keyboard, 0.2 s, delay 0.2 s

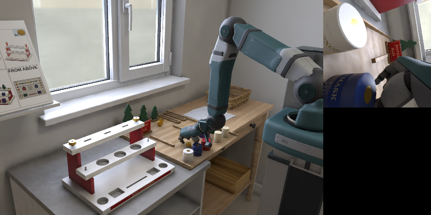R 148 614 1185, 12 85 52, -94 -7 33, 24, tips 14 20 125, 15 74 126, 6 43 74. Base. Camera 1439, 1 35 94, 100 -3 0

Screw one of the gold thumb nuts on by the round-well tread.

> x9 thumb 0 7 0 index 0 -6 0
